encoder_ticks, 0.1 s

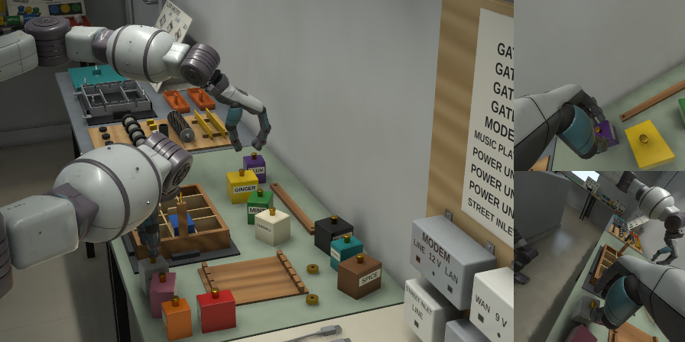R joints 135 71 -105 118 120 -59 -48, 586 -240 961, 0 0 -100, 7 100 0, 31, tips 22 32 153, 33 84 154, 10 83 155. L joints 129 39 -100 84 67 -62 55, 932 187 969, -1 0 -100, -100 -4 1, 31, tips 21 -32 153, 34 -84 155, 9 -84 155. Torso joints 376. Base. Camera 364 -1605 1708, 29 87 -40, 95 -32 -2
3583,2853,852,3390,3410,1380,1498,31,22,32,153,33,84,154,10,83,155,3517,2488,908,2998,2812,1344,2672,31,21,-32,153,34,-84,155,9,-84,155,376,0,0,2048

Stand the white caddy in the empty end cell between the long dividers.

3582,2854,852,3389,3411,1380,1497,32,21,32,153,33,85,155,10,83,155,3503,2486,911,2959,2809,1362,2645,32,22,-32,153,34,-84,155,9,-84,155,376,0,0,2048
